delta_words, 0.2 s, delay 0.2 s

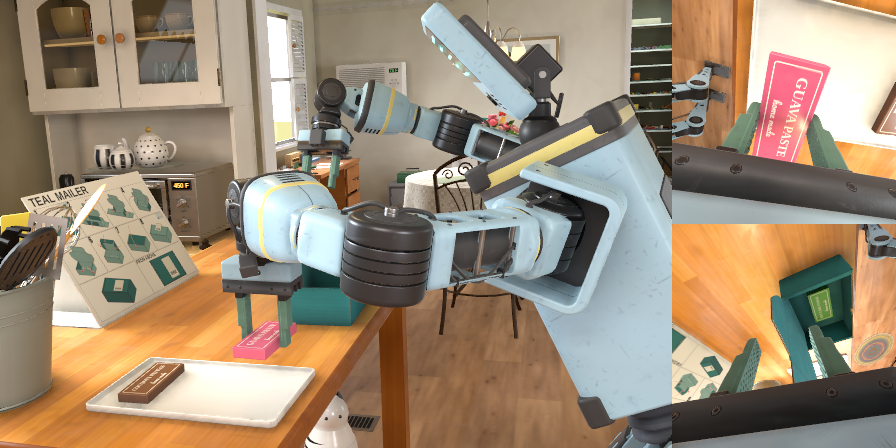R -50 217 1620, -16 91 -37, 91 0 -41, 56. L -124 368 1034, 0 100 0, -95 0 32, 51. Base. Camera 1365, -1 19 98, 100 5 0

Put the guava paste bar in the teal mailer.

R down 1 L right 43 up 29 away 84 ccw 1 close 13
